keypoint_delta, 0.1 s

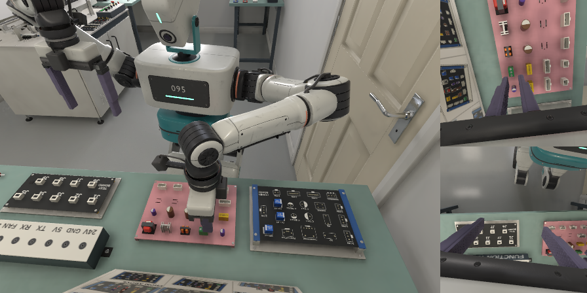R -346 342 524, 0 100 0, 97 0 -25, 128. L -36 516 280, 0 100 1, 8 -1 100, 21. Base. Camera 583, -1 69 73, 100 1 0

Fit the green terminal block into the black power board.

R500500500501500500501500500 L488511498498501498498500498 B500500500
